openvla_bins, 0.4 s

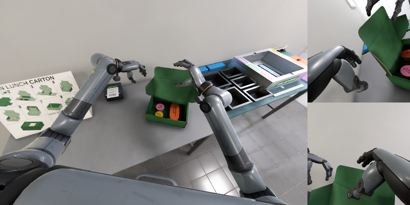R 118 -138 553, -67 -14 73, -1 -98 -19, 80, tips 17 -2 123, 28 95 125, 6 95 125, -17 95 121. L -86 -146 647, 26 43 87, -74 66 -11, 54, tips 17 -12 124, 27 -82 125, 6 -82 125, -16 -82 121. Base. Head 8 52. Camera 1445, 0 -61 -79

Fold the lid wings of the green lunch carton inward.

127 128 128 128 128 128 213 128 128 128 128 128 128 128 128 128 128 128 128 127 128 128 128 128 128 143 128 128 128 128 128 128 128 128 128 128 128 128 128 128 128 128 128
